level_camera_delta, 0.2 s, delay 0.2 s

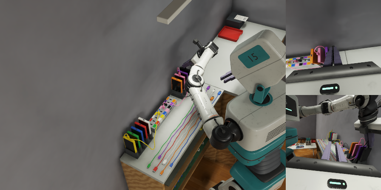R 334 1358 1365, -86 0 -51, -51 0 86, 19. L 120 1361 1519, -54 75 37, 56 -1 83, 6. Base. Camera 1544, -8 72 69, 99 11 0

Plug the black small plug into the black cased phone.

R499501501500500500500 L502512500499500500494 B500500500
